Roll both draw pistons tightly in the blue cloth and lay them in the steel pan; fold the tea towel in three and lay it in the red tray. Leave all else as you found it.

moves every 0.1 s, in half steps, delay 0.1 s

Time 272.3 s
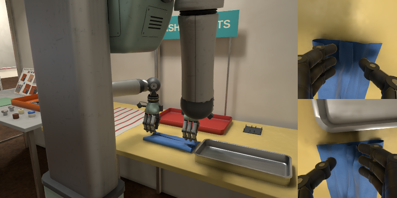C514 R549603487500600501446501416037t500472645i523526646m500526646r477526646e532541402 L503603515500600500548500588038t500528645i523474647m500473646r477473647e442543454

R560480485 L525494437500442500500
R565484485 L528498430502434501500
R567484483 L528500427502432501500
R563484485 L526500433500436500500
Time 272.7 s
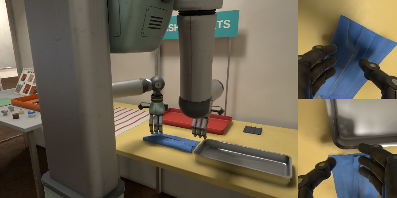C514 R562599484500600500446500416037t500472645i523526646m500526646r477526646e533541403 L509602501500600500506500600038t500529645i523474647m500473646r477473647e438543449

R553486487 L521500444500446500500
R536490491e512498502 L514500459500462500500
R519494496 L508500478498480499500
L502498494
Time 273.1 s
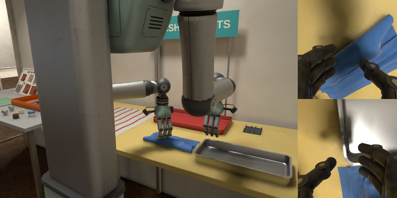C514 R573597482500600500446500416037t500472645i523526646m500526646r477526646e535540404 L513603490500600500470500596038t500529645i523474647m500473646r477473647e436544447

L498498499500500500500
L498498499
hold
L498500499
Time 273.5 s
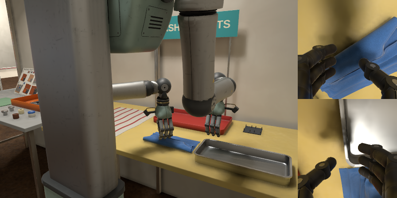C514 R573597482500600500446500416037t500472645i523526646m500526646r477526646e535540404 L513603490500600500470500595038t500529645i523474647m500473646r477473647e436544447

L497508495
L494514492
L494518492
L495518493
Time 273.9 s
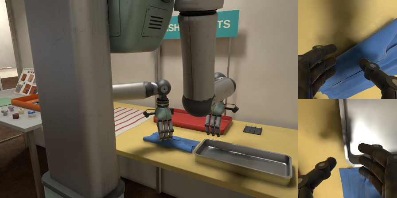C514 R573597482500600500446500416037t500472645i523526646m500526646r477526646e535540404 L513605489500600500470500595038t500529645i523474647m500473646r477473647e435544447

L497514497
L498510499
hold
hold
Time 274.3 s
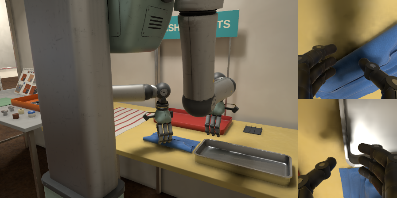C514 R573597482500600500446500416037t500472645i523526646m500526646r477526646e535540404 L513608489500600500470500595038t500529645i523474647m500473646r477473647e434544448

hold
L505500507
L511500517
L518500525
